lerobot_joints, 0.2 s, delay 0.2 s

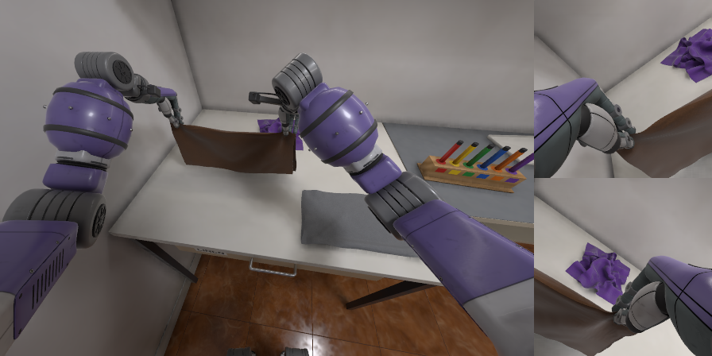R joints 81 12 -43 91 14 -97 48, 625 -57 1015, 10 -2 -100, 98 -15 10, 0, tips 15 41 124, 22 51 126, 4 50 125, -13 47 122. L joints 77 28 -14 75 36 -80 -2, 676 291 1015, 10 -1 -100, -98 14 -10, 0, tips 15 -38 125, 24 -51 126, 6 -50 126, -10 -43 56. Torso joints 445. Base. Head 0 49. Camera 159 0 1327, 66 0 -75, 0 -100 0
{"right_j1.pos": 81.1, "right_j2.pos": 12.3, "right_j3.pos": -42.9, "right_j4.pos": 91.0, "right_j5.pos": 14.2, "right_j6.pos": -97.2, "right_j7.pos": 47.8, "right_grip.pos": 0, "right_thumb_x.pos": 14.6, "right_thumb_y.pos": 41.1, "right_thumb_z.pos": 123.8, "right_index_x.pos": 22.0, "right_index_y.pos": 50.9, "right_index_z.pos": 125.8, "right_middle_x.pos": 3.8, "right_middle_y.pos": 50.2, "right_middle_z.pos": 124.9, "right_ring_x.pos": -12.6, "right_ring_y.pos": 46.9, "right_ring_z.pos": 121.8, "left_j1.pos": 77.1, "left_j2.pos": 28.1, "left_j3.pos": -14.3, "left_j4.pos": 74.9, "left_j5.pos": 35.6, "left_j6.pos": -79.9, "left_j7.pos": -2.0, "left_grip.pos": 0, "left_thumb_x.pos": 15.3, "left_thumb_y.pos": -37.6, "left_thumb_z.pos": 125.5, "left_index_x.pos": 24.5, "left_index_y.pos": -50.6, "left_index_z.pos": 125.8, "left_middle_x.pos": 6.5, "left_middle_y.pos": -49.8, "left_middle_z.pos": 125.8, "left_ring_x.pos": -10.0, "left_ring_y.pos": -42.8, "left_ring_z.pos": 55.6, "t1.pos": 445.3, "forward.pos": 0.0, "left.pos": 0.0, "turn_left.pos": 0.0, "pan.pos": 0.1, "tilt.pos": 48.7}

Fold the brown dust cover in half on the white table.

{"right_j1.pos": 75.6, "right_j2.pos": 15.0, "right_j3.pos": -45.3, "right_j4.pos": 100.9, "right_j5.pos": 11.7, "right_j6.pos": -99.5, "right_j7.pos": 52.2, "right_grip.pos": 0, "right_thumb_x.pos": 22.2, "right_thumb_y.pos": 83.8, "right_thumb_z.pos": 95.7, "right_index_x.pos": 17.4, "right_index_y.pos": 22.2, "right_index_z.pos": 109.7, "right_middle_x.pos": 5.2, "right_middle_y.pos": 36.4, "right_middle_z.pos": 117.0, "right_ring_x.pos": -12.5, "right_ring_y.pos": 47.1, "right_ring_z.pos": 121.7, "left_j1.pos": 67.2, "left_j2.pos": 31.7, "left_j3.pos": -10.6, "left_j4.pos": 86.1, "left_j5.pos": 37.6, "left_j6.pos": -79.4, "left_j7.pos": -0.1, "left_grip.pos": 0, "left_thumb_x.pos": 22.0, "left_thumb_y.pos": -86.8, "left_thumb_z.pos": 94.7, "left_index_x.pos": 15.9, "left_index_y.pos": -26.4, "left_index_z.pos": 112.8, "left_middle_x.pos": 3.3, "left_middle_y.pos": -27.8, "left_middle_z.pos": 110.6, "left_ring_x.pos": -10.0, "left_ring_y.pos": -42.7, "left_ring_z.pos": 55.8, "t1.pos": 446.0, "forward.pos": 0.0, "left.pos": 0.0, "turn_left.pos": 0.0, "pan.pos": 0.1, "tilt.pos": 48.7}
